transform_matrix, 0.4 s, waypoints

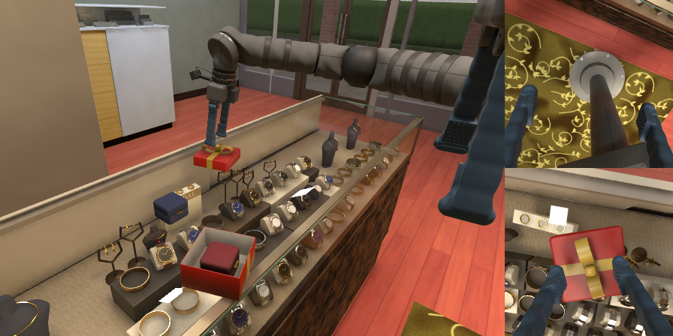R 594 -642 81, 13 -5 -99, -38 -93 0, 60. L 339 -33 302, 0 0 -100, -49 -87 0, 124. Camera 545 207 426, -6 -88 -47, -100 5 4
right matrix: 0.917 -0.377 0.130 0.594 -0.373 -0.926 -0.050 -0.642 0.139 -0.003 -0.990 0.081; gripper: 0.060
left matrix: 0.873 -0.488 0.000 0.339 -0.488 -0.873 -0.002 -0.033 0.001 0.002 -1.000 0.302; gripper: 0.124

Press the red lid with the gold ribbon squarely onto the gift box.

right matrix: 0.917 -0.377 0.130 0.594 -0.373 -0.926 -0.053 -0.642 0.141 -0.001 -0.990 0.076; gripper: 0.100
